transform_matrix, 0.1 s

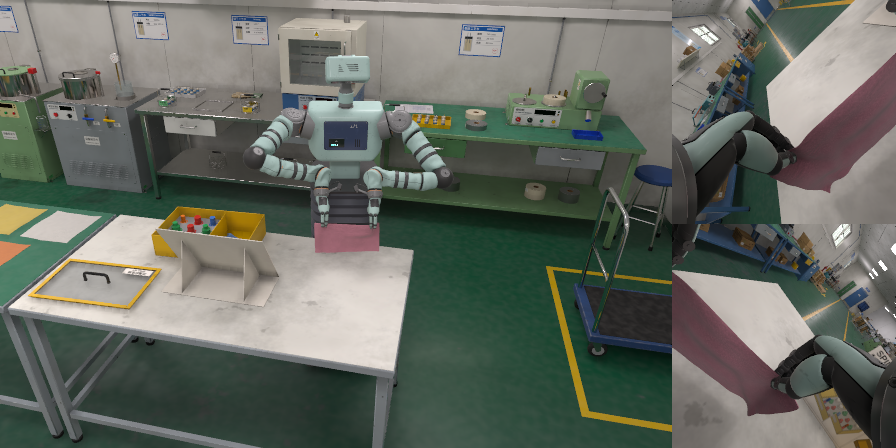R 338 -87 172, 0 0 -100, 100 1 0, 0, tips 12 34 104, 17 47 105, 4 47 105. L 343 108 165, 0 0 -100, -100 -3 0, 0, tips 13 -36 103, 17 -45 105, 4 -44 104. Base. Camera 2168 -59 1232, -87 1 -50, 1 100 1
right matrix: -0.012 1.000 0.005 0.338 1.000 0.012 0.004 -0.087 0.004 0.005 -1.000 0.172; gripper: 0.000; thumb: 0.012 0.034 0.104; index: 0.017 0.047 0.105; middle: 0.004 0.047 0.105
left matrix: 0.031 -1.000 0.000 0.343 -1.000 -0.031 0.000 0.108 0.000 0.000 -1.000 0.165; gripper: 0.000; thumb: 0.013 -0.036 0.103; index: 0.017 -0.045 0.105; middle: 0.004 -0.044 0.104
base: 0.000 0.000 0.000

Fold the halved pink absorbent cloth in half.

right matrix: 0.031 1.000 0.004 0.323 1.000 -0.031 0.003 -0.097 0.004 0.004 -1.000 0.172; thumb: 0.017 0.064 0.087; index: 0.017 0.026 0.094; middle: 0.004 0.036 0.099
left matrix: -0.004 -1.000 -0.008 0.333 -1.000 0.004 0.003 0.097 -0.003 0.008 -1.000 0.171; thumb: 0.017 -0.064 0.087; index: 0.016 -0.025 0.095; middle: 0.004 -0.036 0.100
